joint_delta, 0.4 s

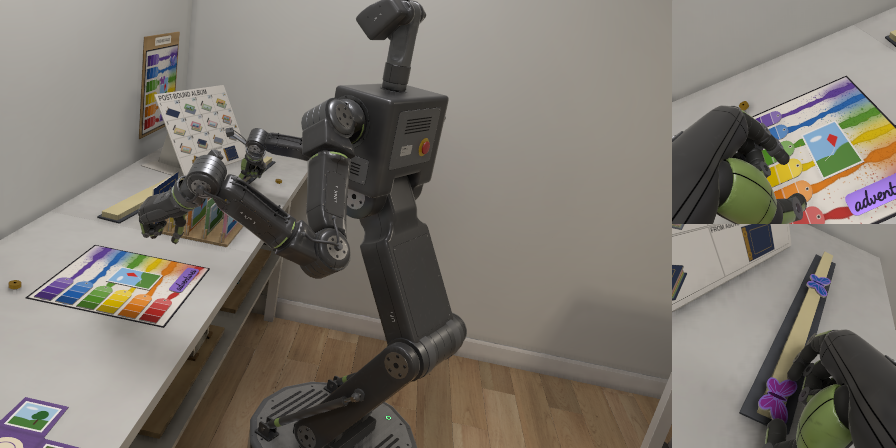R joints 50 5 -42 49 -4 -75 101, 672 -171 19, 26 14 -96, 45 -89 0, 25, tips 17 19 107, 16 74 108, 6 43 70, -10 40 62, -21 39 56. L joints -37 27 82 114 76 -89 -3, 170 561 164, 18 -30 -94, -87 -50 -1, 19, tips 15 -24 124, 15 -71 125, 7 -43 74, -10 -40 66, -21 -39 59. Torso joints 458. Base. Camera -827 1377 727, 53 -77 -36, -78 -61 16

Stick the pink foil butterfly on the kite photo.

R503505505522503479491485t500508498i501491497m500500496r500501496l500501497 Lt500500500i500500500m500500500r500500499l500500500 B500500500
